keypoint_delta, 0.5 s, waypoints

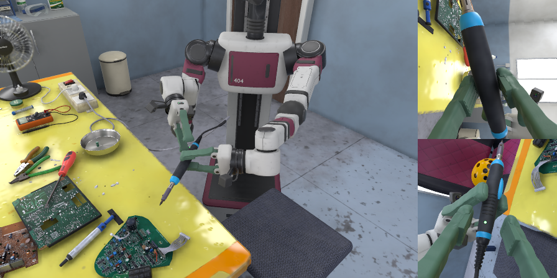R -67 481 674, 26 39 -88, -27 91 32, 36. L -60 504 620, -98 11 16, -14 -98 -17, 23. Camera 703, 0 57 82, 100 1 0

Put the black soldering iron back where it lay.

R520509494499504501501496498 L500500500503522505497476497
